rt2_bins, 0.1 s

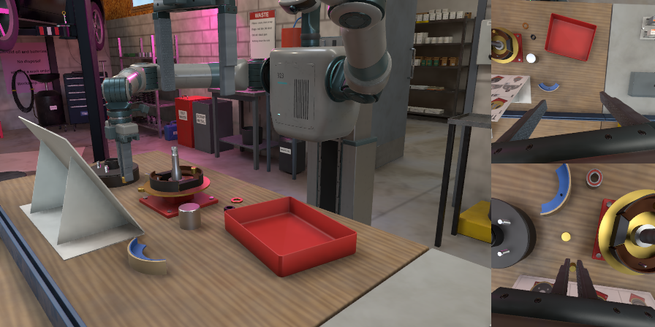R 647 -178 70, 0 0 -100, -7 100 0, 16. L 709 379 378, 0 0 -100, -24 97 0, 128. Camera 1043 963 437, -57 -77 -28, -80 60 -2

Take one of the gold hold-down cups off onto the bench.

0 129 124 119 128 128 128 255 128 128 128 128 128 128 0
